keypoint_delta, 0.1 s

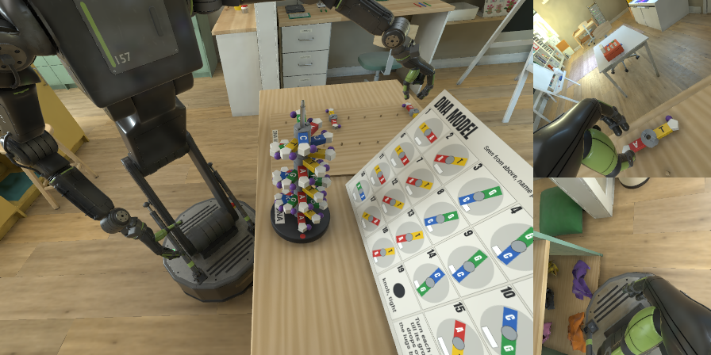R -377 762 460, 70 48 53, -4 77 -64, 96, tips 15 -12 123, 21 106 124, 4 106 125, -13 107 122, -28 104 102. L 477 442 791, 1 100 -9, -100 1 -1, 29, tips 15 -25 124, 24 -69 125, 6 -69 126, -10 -40 66, -22 -39 59. Base. Camera 1307, -6 71 70, 100 8 0

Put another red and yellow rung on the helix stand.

R500500500 L500517497495501501504501500t500500500i500500500m500500500r500500500l500500500 B500500500
